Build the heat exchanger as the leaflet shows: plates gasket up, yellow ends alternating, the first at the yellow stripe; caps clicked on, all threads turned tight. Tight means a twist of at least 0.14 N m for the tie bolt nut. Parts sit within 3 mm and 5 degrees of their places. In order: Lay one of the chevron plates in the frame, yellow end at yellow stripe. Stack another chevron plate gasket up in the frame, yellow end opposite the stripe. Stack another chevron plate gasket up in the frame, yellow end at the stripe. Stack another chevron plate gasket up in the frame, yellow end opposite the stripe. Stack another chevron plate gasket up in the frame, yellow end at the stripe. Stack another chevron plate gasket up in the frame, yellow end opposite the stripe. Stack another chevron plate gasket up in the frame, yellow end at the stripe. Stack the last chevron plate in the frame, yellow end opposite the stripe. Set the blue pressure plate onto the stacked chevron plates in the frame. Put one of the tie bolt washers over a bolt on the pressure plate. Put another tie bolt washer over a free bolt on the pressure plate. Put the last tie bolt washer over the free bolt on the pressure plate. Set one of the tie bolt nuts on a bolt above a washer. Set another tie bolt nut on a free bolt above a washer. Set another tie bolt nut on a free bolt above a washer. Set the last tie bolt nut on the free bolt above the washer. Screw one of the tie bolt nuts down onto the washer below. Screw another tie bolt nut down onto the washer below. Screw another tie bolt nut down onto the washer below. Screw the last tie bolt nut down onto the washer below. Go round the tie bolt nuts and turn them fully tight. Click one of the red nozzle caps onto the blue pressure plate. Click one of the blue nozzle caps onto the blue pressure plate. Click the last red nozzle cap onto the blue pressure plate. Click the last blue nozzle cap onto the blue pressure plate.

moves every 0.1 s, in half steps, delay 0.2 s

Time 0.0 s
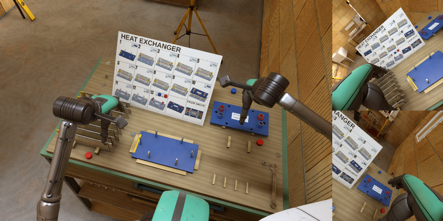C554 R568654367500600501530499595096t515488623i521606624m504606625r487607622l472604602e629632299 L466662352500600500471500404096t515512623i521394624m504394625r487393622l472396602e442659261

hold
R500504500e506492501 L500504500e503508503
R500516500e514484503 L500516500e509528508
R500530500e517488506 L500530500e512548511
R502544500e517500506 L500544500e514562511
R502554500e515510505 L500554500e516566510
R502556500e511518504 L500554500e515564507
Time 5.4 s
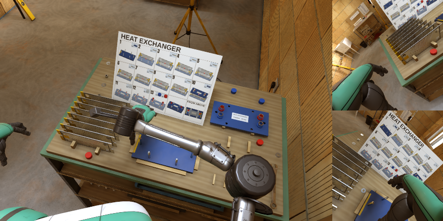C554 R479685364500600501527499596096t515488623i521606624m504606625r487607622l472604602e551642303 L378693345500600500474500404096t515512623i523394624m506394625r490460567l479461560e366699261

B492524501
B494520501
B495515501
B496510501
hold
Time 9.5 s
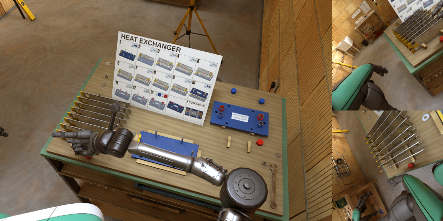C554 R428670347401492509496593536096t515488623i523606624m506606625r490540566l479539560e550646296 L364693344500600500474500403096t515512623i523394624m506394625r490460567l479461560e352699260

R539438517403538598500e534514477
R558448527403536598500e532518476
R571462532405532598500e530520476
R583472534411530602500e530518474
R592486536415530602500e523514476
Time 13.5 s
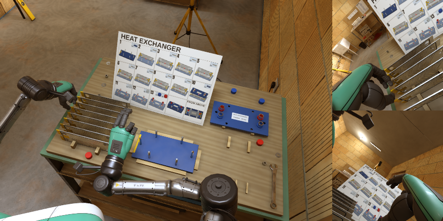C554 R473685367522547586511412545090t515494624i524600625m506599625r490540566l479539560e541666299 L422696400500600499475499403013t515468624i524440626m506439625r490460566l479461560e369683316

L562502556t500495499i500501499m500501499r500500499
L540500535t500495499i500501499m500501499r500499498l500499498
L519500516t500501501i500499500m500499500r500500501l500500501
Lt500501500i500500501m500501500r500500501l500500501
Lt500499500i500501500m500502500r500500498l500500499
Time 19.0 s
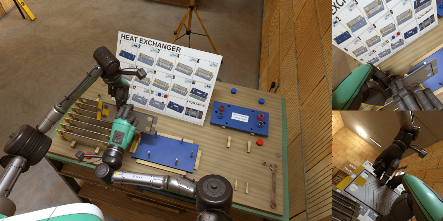C554 R473688377521551583517414548069t515504624i524589625m506588625r490540564l479539557e538668299 L468681381488588455478453414000t514459623i522447625m504447624r490457556l478458551e409664334

Rm500497500r500500497l500500498
hold
Rr500501498l500501498
hold
hold
hold
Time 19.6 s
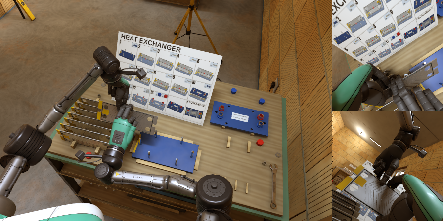C554 R473688377521551583517414548069t515504624i524589625m506587625r490541560l479540554e538668299 L468681381488588455478453414000t514459623i522447625m504447624r490457556l478458551e409664334

R498498498
Lt506467482m500516491
hold
Lm500515492
R500498498
Lt503482493i499510496m499507497
L500498500t501500500i501500500m502501499
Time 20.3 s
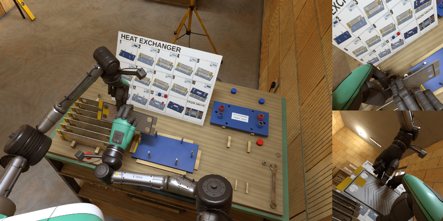C554 R473688376521551583517414548068t515504624i524589625m506587625r490541559l479540554e538668299 L468681381488588455478453414000t513459623i522448625m506447625r490457556l478458551e409664334

Lt501501500i500499500m502500500e496492501
L500498500t500501500i499498500m501499500
L500492502t500501500i499498500m501498500
L501484506t500502500i499497500m501497500
L490472516t500503499i500497500m500497499e495466505
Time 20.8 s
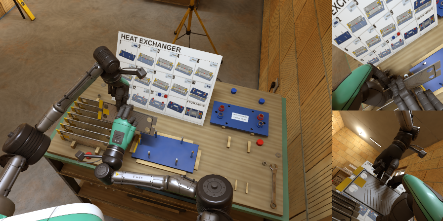C554 R473688376521551584517414548068t515505624i524589625m507586625r490541559l479540554e538668299 L468681381488588455478453414002t513462624i522446625m507445625r490457556l478458551e408662334

R504500499 L470464526t500502500e478450508
R516500493496500501500e515490497 L441472535502498498500t501502500i501498500m499498500r500502503l500502504e452458504
R532498486487500503500 L414492537509498496500i501498500r500503504l500501503e429490497
R552498476470500506500 L403522543522500494500i501499500r500501505l500502506e408522489
R569498464449498510500t502506501i500496501m499500500r499501499l500501500 L406548549537500491500i501499500r500501503e393546475
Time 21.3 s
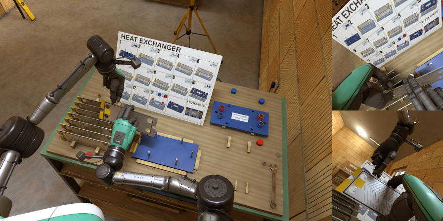C554 R475688375521553582517415550068t515505624i524589625m507586625r490541559l479540554e542666298 L460675387488589456478454414008t514465624i522442625m507441625r490458558l478460553e400654335

R581500456432496512500 L417566554545500489500l500500503
R587502457421496516500 L428574552547500490500r500500502l501500502
R588512463419498517500 L441572545543500491500r500500502e424558455
R585524473421498518500 L460560532530500492500
R573536483433500516500e533484468 L478540518517500496500r500500502l500500501
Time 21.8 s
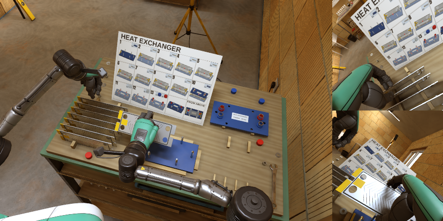C554 R492690366513586549522449583068t516505625i524590626m506586625r490542559l478541554e560661288 L440688401496599485475484404009t514465624i523441625m507441625r490460562l478460558e379665328

R555544489452500512500e519494479 Lr500500502l500500501
R532542493472500508500
R513534497 Lr500500501
R502520498t500505500m501499500 L498500500
R498510500
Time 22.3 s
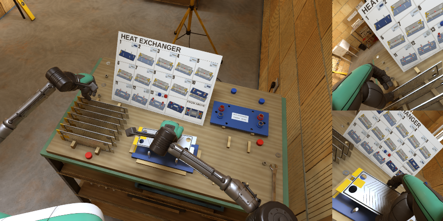C554 R508700359499600500525500597068t516505625i524590626m506586625r490542559l478541554e568659280 L435697406500600500475500403009t514465624i523441625m507441625r490460565l479461559e371671323

hold
Lt501501500
hold
hold
R502502500501500504500
R503504503502500509500 L500498500
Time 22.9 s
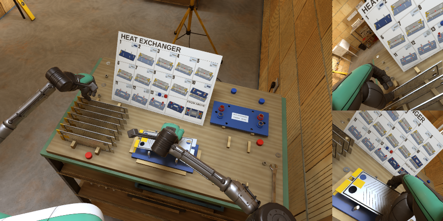C554 R508703359500600500525500597068t516505625i524590626m506586625r490542559l478541554e568660280 L435697406500600500475500403010t515466624i523441625m507441625r490460566l479461559e371671323

R505508503501500513500
R505512503501500515500
R506514501503500517500
R506516501503500513500
R504518501502500509500
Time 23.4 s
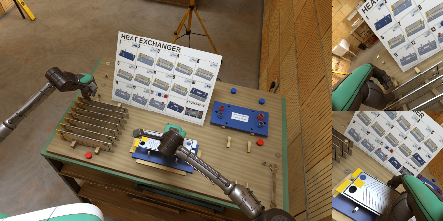C554 R509705360490600501525501597068t516505625i524590626m506586625r490542559l478541554e570661277 L435697406500600499475500403010t515466624i523441625m507441625r490460566l479461559e371671323

R500522500 L500504500
R498526500 L500514502
R498528500t500503500i500498500 L499526504
R500528500t500499500i500499500 L501536504
R500522500i500501500m500501500 L501536504t500497500i500504500m500504500
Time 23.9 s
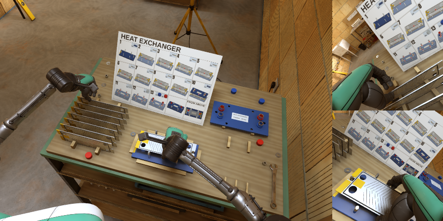C554 R509712360485599502524502597068t515504625i524590626m506586625r490542559l478541554e571665274 L435699407500600499475499403010t515466624i523441625m507441625r490460566l479461559e371672322

R500512498t500498500i500502500m500502500 L500526502
Rt500498500i500503500m500503500 L500514500t500497500i500504500m500505500
R500498500t500497500i500503500m500504500 L500506498t500497500i500504500m500505500
R500488500t500494500i500506500m500513500r500500502l500500502 L500502500t500497500i500504500m500505500
R500470500i499504500m500513500r500499505e503482503 Lt500501500i500504500m499500500
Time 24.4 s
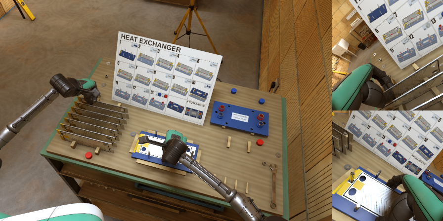C554 R509715360485599502525501597073t515502625i525592626m507587625r490542559l478541554e571667273 L435705407500600499475500403003t515463624i523445625m507445625r490460566l479461559e372674322

R498448500499494496500i499503500e502470509 L500498500t501488496i499505498m499505497r500500499l500500499
R494426501497486487500t500498500i499502500m500503500r500498503l500500502 L500494498t503474488i497510495m498511493r500500497l500500497
R485420501496468471500m500499500r500500502 L500480498t505465481i496515492m499516490l501500497
R477426501492448449500r500500502 L498460500t505467482r500500497
R471438500489432434500l500500501 L500436498i498516492m500517491r500500497l501499498
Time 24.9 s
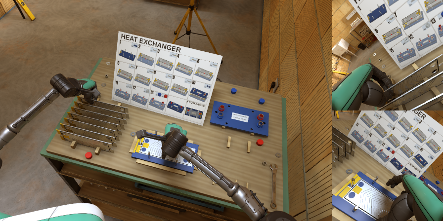C554 R509702360491600500518501598089t515495625i524598626m507601625r490540564l478541556e571661275 L435705407500600499475499403000t515460623i523448625m505448625r491460564l478461558e372674322

R465444499489422426500e451438555 L505414497l500500498
R466450495490416424500r500500501e451438547 L517408485498500502500m500516491r499500497l500500498
R469452493488416422500l501499501e451438539 L535422471496500501500t503468483r499500497l500500498
R469458493488416422500 L555448454494500501500
R464466494488416424500 L570470441491500502500r500499498l500499498
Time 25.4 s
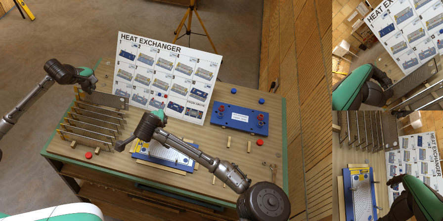C554 R503687360551586506458519589089t515495625i523599626m507599625r490540566l478541558e561647288 L437686405499600499475499403000t517460623i524448625m506448625r490460560l479460554e373669325

R457482499485414425500 L577484435489500502500
R448498503485414427500l500499501 L579486435489500502500
R441510506483414427500e446468523 L577486437489500502500t502468483r500499499l500499499
R439516507483412427500 L575486436491500502500e544494515
R441516510482412429500 L563490446491500502500e538490512
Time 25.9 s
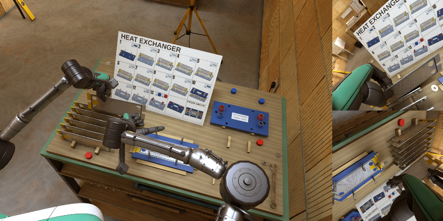C554 R491680362574537556439573532089t515495625i523599626m507599625r490540566l478539559e545634297 L457679387497600490475490404000t516460623i524448625m505449625r490459557l478459552e385666330

R442514512482414431500l501500500 L545488461r500499499
R448514511483422435500 L528496475496502501500
R459510510485434446500
R472508506489454463500 L502498498
R487504503496478483500
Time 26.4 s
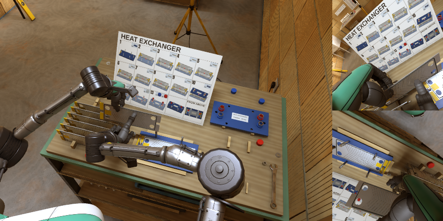C554 R475683367533514593487599489089t515495625i523599626m507599625r490540566l479539559e534628300 L467677378496599486475486404000t516460623i524448625m505449625r490458556l478458551e392665332

hold
R500498500
hold
R502498502497500503500
R505498507492496507500
R506500518490492510500 Lt501469483r499499500
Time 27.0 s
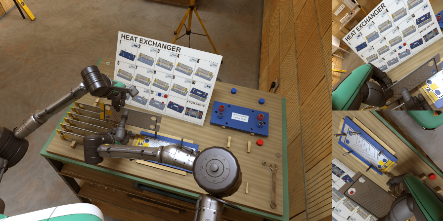C554 R473684367525514596496599486089t515495625i523599626m507599625r490540566l479539559e533628300 L467677378496599486475486404000t516460623i524448625m505449625r490458556l478458551e392665332

R511502527487490512500
R512502531489492512500t500505500i500496500m500495500
R508504528
R504504521497498503500i500496500m500495500
R500502510t500504500i500496500m500495500
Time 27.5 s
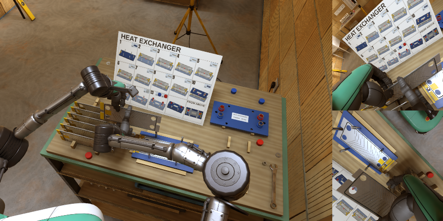C554 R475685373517525595488597477084t515498625i523596626m507597625r490540566l479539559e539630299 L467677378496599486475486404000t516460623i524448625m505449625r489457556l478458551e392665332

Rt500504500i500496500m500495500
R500500500t500504500i500496500m500495500
Rt500504500i500496500m500495500
Rt500504500i500496500m500495500
Rt500499500i500501500m499500500
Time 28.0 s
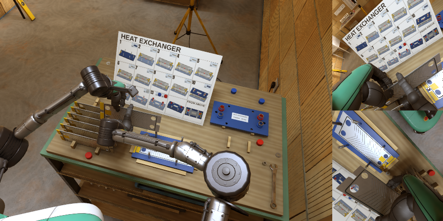C554 R475685376516526595488596476071t515504625i523590626m506589625r490540566l479539559e539631299 L467677378496599486475486404000t516460623i524448625m505449625r489457556l478458551e392665332

Rt500504500i500499500m500499500r500500499
Rt500506500i500498500r500500497l500500497
Rm500498499 Lt501469483i495517491
Rt500506500i500496500m500496499r500500497
Rm500496500r500500497l501501498
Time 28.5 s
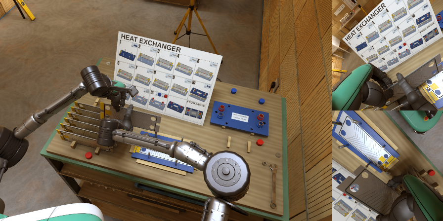C554 R475685376516526595488596476068t516505624i524590625m506588625r490540564l479539557e539631299 L467677378496599486475485404000t516460623i524448625m505448625r489457556l478458551e392665332

Ri500496500l501501498
Rm500498500r500501497l500501498
hold
Lt500483493i497508496m500508495
L500498500t501500500i500501500m500501500
L500496500t500501500i500499500m500499500
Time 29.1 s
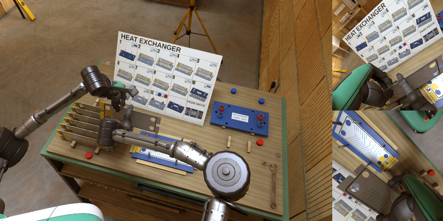C554 R475685376516526595488596476066t515506624i524589625m506586625r490541560l478541554e539631299 L467677378496599486475485404000t515460623i525448625m506448625r489457556l478458551e392665332

Lt500501500i500499500m499499500
L500492500t500501499i500498499m500498499
L500482502t500502500i500498500m500497500
R502498498 L488470508t500502500i500497500m500497500
R507498497 L466460513
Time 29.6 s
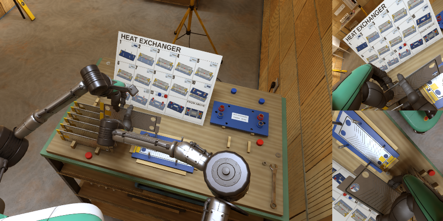C554 R475685376516526595488596476066t515506624i524589625m506585625r490541560l478541554e539631299 L467675378496599486475486404003t516464623i525445625m505445625r489457556l478458551e392664332

R516498493 L439470520i500497500m500497500r500502503l500501501
R530500482500502500500 L414494529502500498500r501503504l501503503
R543498472502514509500 L404528539507500497500i499498500m501498500r500502506l501502505
R549492463506532522500 L410556546511500498500t499501501i499499501l501501503
R546486465511556535500e532498482 L422576551513500499500l500500502
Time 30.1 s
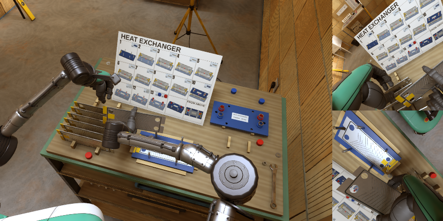C554 R480685373517526595487596476065t515506624i524589625m506585625r490541560l478541554e542631298 L453671384497599487475487404008t516465624i525442625m505442625r490460559l478461553e385662331

R537484471514576548500 L429586554513500497500m500499500r500500502l500500502
R529480480516590559500 L439586548513498497500
R526478485517594563500 L454576535511498498500r500500502l501500502e463518472
R528478485518596561500 L473552521506500499500r500500502l501500502
R532480486518596561500e509512498 L490522508r500500502
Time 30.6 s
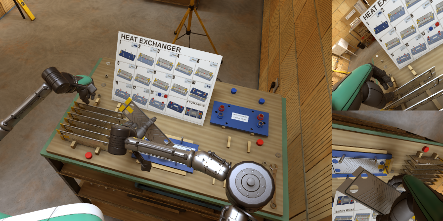C554 R493681364563534569440579515065t515507624i524589625m506585625r490541560l478541554e550633294 L434694399499600498475498403010t515466625i524441626m506440625r490460564l478461558e367671321

R531488490517594565500e513514495
R531498496516592567500e522524490
R531510500516590569500e527532487
R530520504518588571500e535538481
R530526504519588572500e540540474
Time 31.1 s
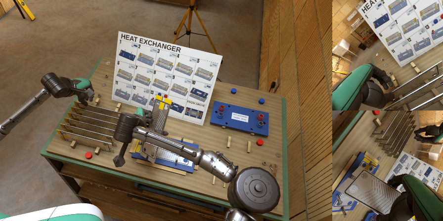C554 R500680360571567521442539572065t515506624i524589625m506585625r490541560l478541554e553637293 L433696400500600499475499403010t515466625i524441626m506440625r490460566l479461559e366672320

R532528503519588572500
R532530503518584569500
R529536500515576563500
R523542499512560548500
R513550499508538530500
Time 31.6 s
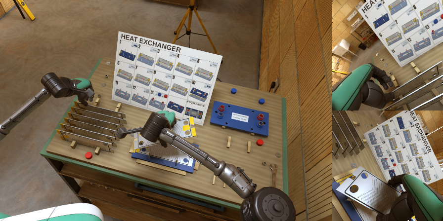C554 R507689360520598497501503600065t515506624i524589625m506585625r490541560l478541554e563649286 L433696400500600499475499403010t515466625i524441626m506440625r490460566l479461559e366671319

R506550499503518515500t502504500i499496500m500499500r500501499
R500538498501506506500
R500524498e503504497
hold
hold
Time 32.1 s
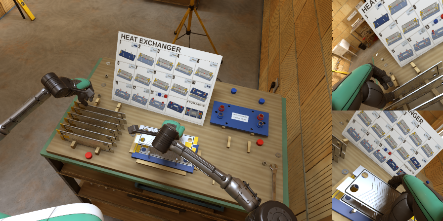C554 R508701360499600499525501597065t516506624i523589625m506584625r490542559l478541554e568658280 L433696400500600499475499403010t515466625i524441626m506440625r490460566l479461559e366672319

hold
Rt499505500
R500502500
R500506500500500502500
R500512498497500503500 L500502500
R502516498497500505500 L502504500
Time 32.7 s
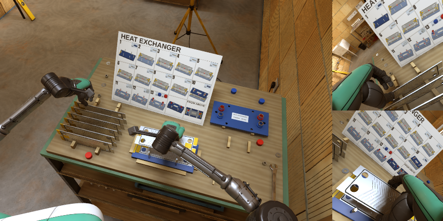C554 R509702360499600499525501597065t515506624i523589625m506584625r490542559l478541554e568658280 L433696400500600499475499403010t515466625i524441626m506440625r490460566l479461559e366672320

R502522498496500507500 L506512499
R502524498496500507500 L510524500
R502526500 L512532501
R500526500 L512534501
R498526498 L508528500t500494500i500506500m500504501
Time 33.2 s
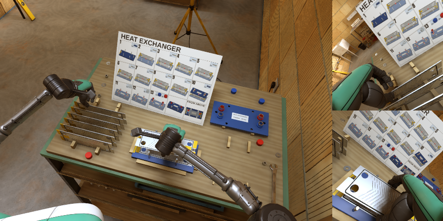C554 R509707360494600496525505597065t515506624i523589625m506584625r490542559l478541554e568661279 L434700400500600499475499403010t515466625i524441626m506440625r490460566l479461559e367673319

R498524498 L504518499
R500522500t500502500i500498500 L500508498t500494500i500507500m500505500
R500514500t500499500i500499500 Lt500495499i500505499m500506499
R500506500i500501500m500501500 L500500500t501493497i499505498m500504498
Rt500499500i500502500m500503500 Lt503478491i497511495m499509495r500500498l500499498
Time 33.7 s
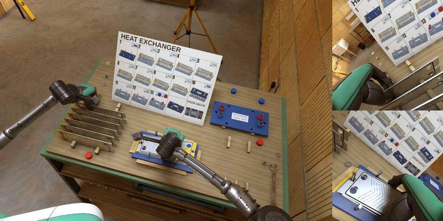C554 R509714360494600496525505597066t515506624i523589625m506584625r490542559l478541554e568663278 L436705400500600499475499403001t515461625i524446627m506445626r490460566l479461559e368675319

Rt500498500i500503500m500504500 L500494500t505466482i495516492m499514491r500500497l501500497
Rt500497500i500503500m500505500 L500484500t505464480i495518490m499516490l501500497
R500496500t500492500i500507500m500513501r500500502l500500502 L500464500i496519491r500500497l501499498
R500490500m500516500r500498503 L502440500i498520491r500500497l501500498
R498470500t500495500m500515500r500498504l500500503 L507418495498500500500t506466481l500500498
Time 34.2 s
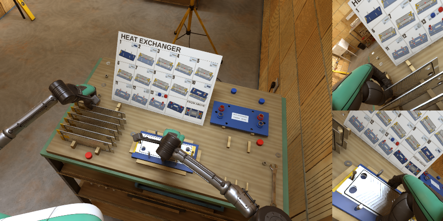C554 R509714360494600496525505597072t515503624i523593625m506586624r490542559l478541554e568663278 L436704400500600499475499403000t514459624i521447625m505447625r490460563l479461556e368674320

R497444497504500499500m500505500r500498503e503474503 L517410489494500501500i496520490r500500497l500500498
R488424489518500494500t500498500i500501500m500499500r500500502l500500502e508468500 L537422481485500503500
R476414477534502487500r500500502 L560448470474500507500r500499497l500499498
R459420473551502482500m500498500 L578474461468500507500
R439432477568502478500r500500502l501499501 L589486458465500509500
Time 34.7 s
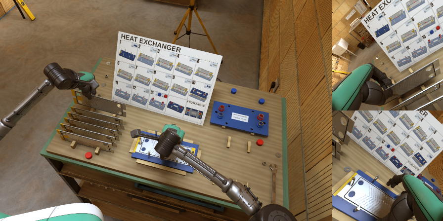C554 R508704359496600502525499597089t515496624i523598625m506601625r490540564l478540557e569659279 L439685398499600495475495403000t514459624i524448626m505447625r490460559l479460554e373668325

R420450493577502476500l501499502e457512546 L589494456463500509500r500499498l500499499
R401466516580500478500l501499501e424520570 L587494457463500509500
R394478537578500480500e404524578 L571496464470500506500e575468514
R397488543571500482500e393528571 L553498474479500504500m500516491r500498499l500499499e547470508
R414492537556500485500e407522552 L530498486487500501500e525476505
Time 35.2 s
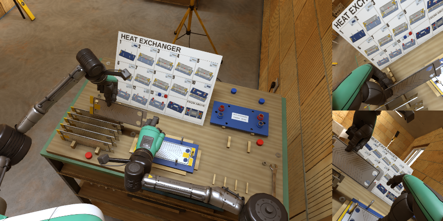C554 R491687359515581557521441578090t515495624i523599625m506599625r490540566l479539560e561659287 L461681385490593464477463410000t514459624i524448626m505447625r490458556l478459552e397662333

R444496525537498489500e436514531
R473498513520498494500
R491500504 L500498498500500500500
R498498500502500500500
hold
